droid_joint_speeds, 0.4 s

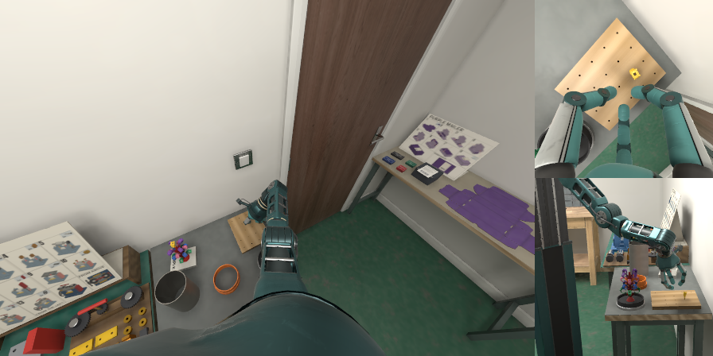R joints -17 40 41 42 -103 39, 516 250 95, 8 31 -95, 89 -44 -6, 26, tips 0 -21 152, 19 11 152, -18 10 152. Torso joints 835. Base. Head 20 47. Camera 105 27 880, 64 23 -73, 34 -94 0

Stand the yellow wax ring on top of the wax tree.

[-0.11, -0.14, 0.33, 0.07, 0.56, 1.37, 0.82, 0.000, 0.000, 0.000, 0.000, 0.000, 0.000, 0.000, 0.000, 0.000, 0.000, 0.000, 0.000, 0.000, 0.00, 0.00]
